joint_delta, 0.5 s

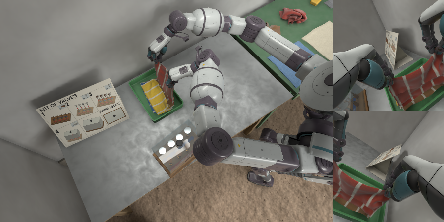R joints 124 29 -69 67 97 -60 -21, 970 -45 237, 13 20 -97, 56 80 24, 0, tips 19 48 154, 30 63 155, 6 63 155. L joints 151 25 -107 104 61 -99 120, 822 59 240, 30 9 -95, -68 -67 -29, 0, tips 22 -48 154, 31 -64 155, 6 -63 154. Torso joints 290. Base. Camera 519 630 1268, 23 -36 -91, -91 -42 -6

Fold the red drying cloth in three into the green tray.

R494465500463491510489500t506533486i498480491m501489494 L488518490491481516478500t504467486i497523490m500507496 B500500500
